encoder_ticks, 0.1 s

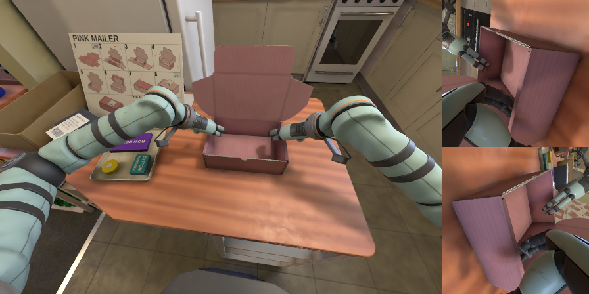R joints 56 48 -30 112 84 -84 -20, 569 -126 866, 55 -12 -83, 3 99 -12, 60, tips 12 4 104, 18 77 105, 3 76 105. L joints 62 55 -40 112 85 -72 -20, 567 123 867, 56 10 -83, -2 99 11, 58, tips 12 -5 105, 18 -76 106, 3 -75 106. Torso joints 158. Base. Head 9 38. Camera 205 13 1262, 61 12 -79, 14 -99 -4
2684,2593,1703,3317,3008,1093,1818,60,12,4,104,18,77,105,3,76,105,2748,2679,1590,3326,3012,1224,1823,58,12,-5,105,18,-76,106,3,-75,106,158,0,0,2048,2145,2480

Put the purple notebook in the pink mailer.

2694,2637,1735,3376,3065,1058,1887,65,12,0,104,18,78,105,3,79,105,2764,2732,1615,3384,3063,1203,1882,66,13,0,105,18,-79,106,3,-78,106,159,0,0,2048,2145,2480
